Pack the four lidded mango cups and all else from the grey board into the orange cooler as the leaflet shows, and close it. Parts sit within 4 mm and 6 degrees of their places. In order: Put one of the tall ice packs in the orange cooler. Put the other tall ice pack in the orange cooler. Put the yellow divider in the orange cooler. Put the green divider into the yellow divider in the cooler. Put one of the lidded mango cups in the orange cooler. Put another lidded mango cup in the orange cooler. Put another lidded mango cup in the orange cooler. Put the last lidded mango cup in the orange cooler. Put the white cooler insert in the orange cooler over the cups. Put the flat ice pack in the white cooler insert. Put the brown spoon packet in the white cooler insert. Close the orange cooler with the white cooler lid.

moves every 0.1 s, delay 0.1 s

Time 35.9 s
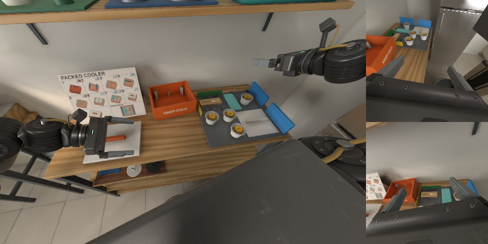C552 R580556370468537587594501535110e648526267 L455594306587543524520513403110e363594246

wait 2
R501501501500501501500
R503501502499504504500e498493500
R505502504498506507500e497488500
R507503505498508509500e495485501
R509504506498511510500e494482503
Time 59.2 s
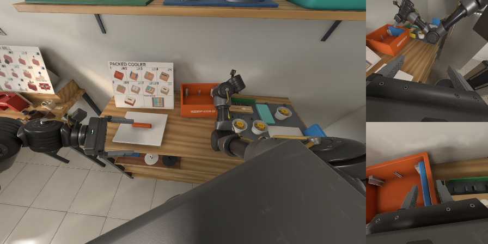C552 R562630414498574567600500503047e546625319 L455594306587543524520513403110e363594247

hold
R500499500 L500499500
R500495500e501496499 L500495500e500495500
R500488500e500489498 L500488500e500488500
R500481499e500481499 L500481499e500481500
R500475499e504478501 L500476499e500477501
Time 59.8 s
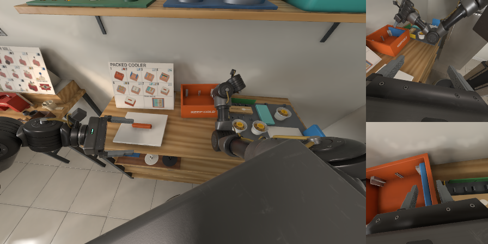C552 R562630414498574567600500503047e547624319 L455593306587543524520513403110e363593246

R500472500e508477502 L500473499e499475502
R500476500e505478501 L500475500e500477502
R501479500e501479500 L500478500e500478501
R500480500e499479500 L501480500e500479500
R499479500e499479500 L500480500e500480500
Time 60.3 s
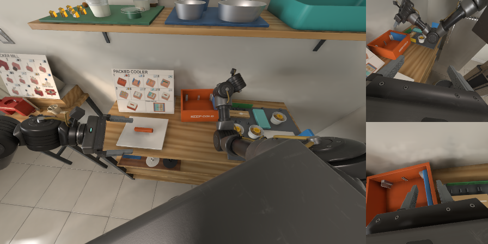C552 R562629414498574567600500503047e549624319 L455592306587543524520513403110e362592247

R499478500e501479500 L500479500e500479500
R500479499e500479500 L500480500e500480500
R501480499e499479500 L500480500e500480499
R500479500e499479500 L500479500e500479500
R500480500e499480500 L500479499e500479500
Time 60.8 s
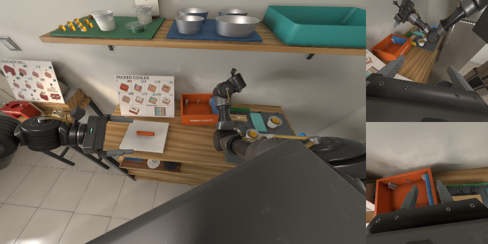C552 R562629414498574567600500503047e549624319 L455592306587543524520513403110e363592247

R500483500e495480498 L500483499e501482499
R500489500e490484497 L500490500e501487497
hold
hold
hold
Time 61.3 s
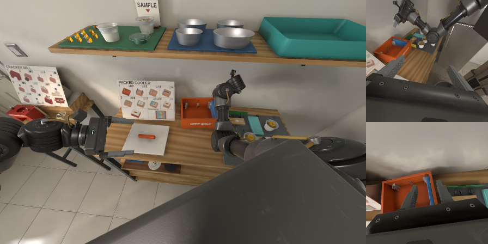C552 R562631414498574567600500503047e546625319 L455594306587543524520513403110e363594247

hold
hold
R513501495499504500500
R526503490498507500500
R538505486498510501500
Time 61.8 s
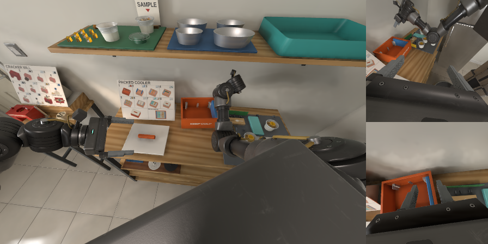C552 R566631413501575566600500499047e552626318 L455594306587543524520513403110e363594246

R544507483497511501500
R549508480497512501500
R550508478497512501500
R551507477496511501500
R550507476496510501500
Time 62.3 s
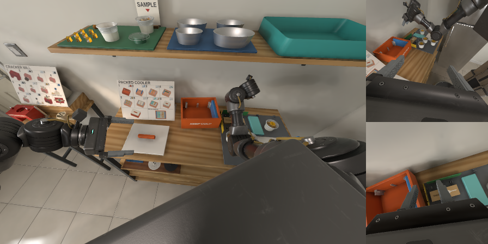C552 R590635403512578561598501479047e572628313 L455594306587543524520513403110e363594246

R550508475496509501500e527503485
R549508474496507501500e519504484
R548508473496506501500
R547508472496505500500
R547508472496504500500
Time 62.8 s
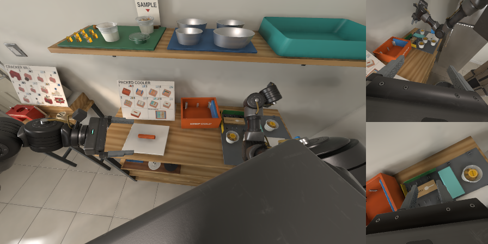C552 R616639389519582553594501465047e583630306 L455594306587543524520513403110e363594246

R546508471496503500500
R546508469496502501500
R545508468496501501500
R543508468496499500500
R543508467496498500500
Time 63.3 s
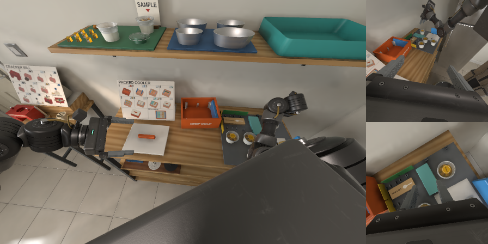C552 R640643373519586547593500462047e589629303 L455594306587543524520513403110e363594246

R541508467496497500500
R541507466496496501500
R540507464496495501500
R540508463496493500500
R538508463496492500500
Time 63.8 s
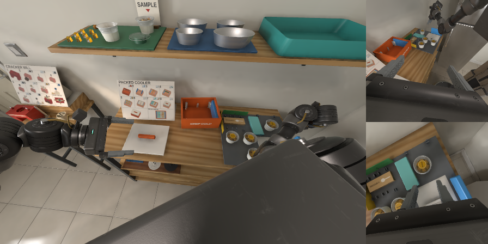C552 R662648355514589543595499470047e597626302 L455594306587543524520513403110e363594246

R537507462496491501500
R535507462496490501500
R532507464497489501500
R526510470497491500500
R519513478498493500500
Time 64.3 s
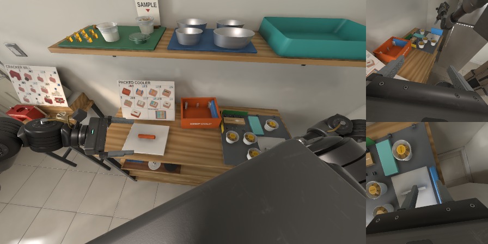C552 R681652335505592539599500488047e609619299 L455594306587543524520513403110e363594246

R510513488
R503510496499499500500
R501506500
R500503500
hold
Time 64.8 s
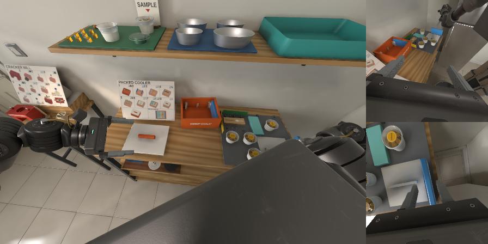C552 R685657331502593538600500493047e611618299 L455594306587543524520513403110e363594246

hold
hold
hold
R499509501
R498519501500501500500
R498525501
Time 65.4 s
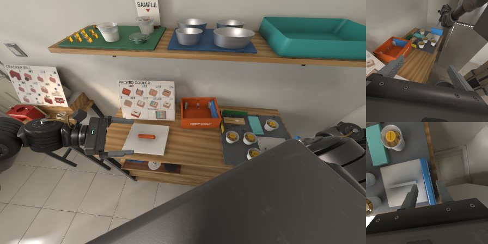C552 R685660331503593538600500493047e610618300 L455594306587543524520513403110e363594247

R499524501
R499520501
R500515500
R500508500
R500504500
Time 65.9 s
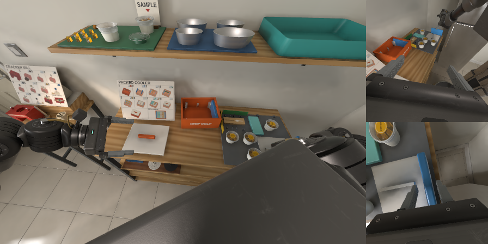C552 R684671331503593538600500492047e609618303 L455594306587543524520513403110e363594246

hold
hold
hold
R500500499500501500460
R500500499500501500460
R500500500500500500460
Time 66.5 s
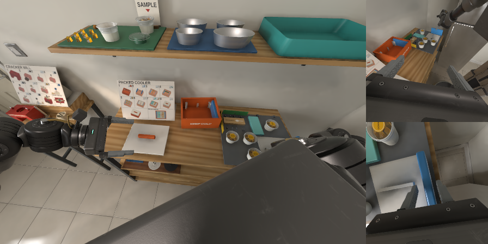C552 R684671331503593538600500491038e608618303 L455594306587543524520513403110e363594246

R500499500500500500468
hold
hold
R500495500
R500487500
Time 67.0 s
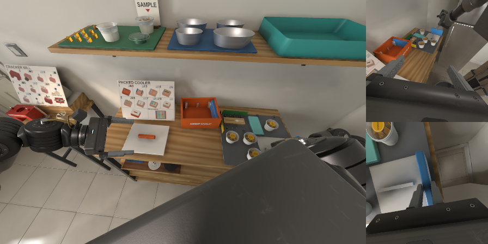C552 R684671331503593538600500491020e608618303 L455594306587543524520513403110e363594246

R499477501
R497469503500499500500
R492467511
R485470521500498500500
R477477532500498500500
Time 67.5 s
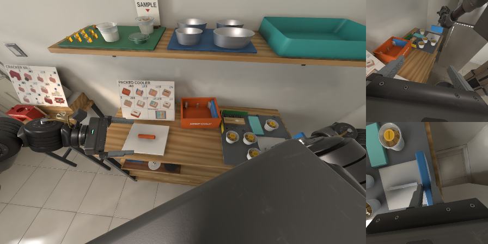C552 R682658335503593537600500492020e608619301 L455594306587543524520513403110e363594247

R471483539500497500500
R467487544501497500500
R465489543501497500500
R464489541500497500500
R464489540500497500500
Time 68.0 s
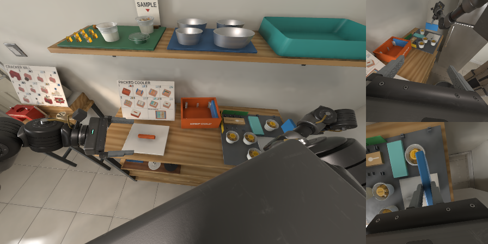C552 R666651356502593537600499497020e601620306 L455594306587543524520513403110e363594246

R462489540501497500500
R461490538501497500500
R459490537
R457491536500498501500
R457491534500497501500
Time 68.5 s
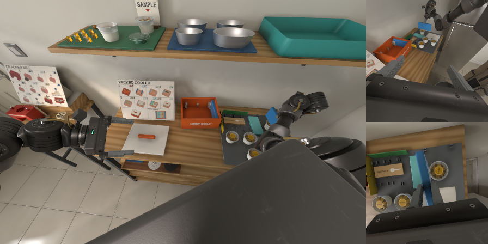C552 R645646377500593537600499502020e593620313 L455594306587543524520513403110e363594246

R457491532
R455491531501498500500
R453492530
R452492528500499500500
R452493526500499500500
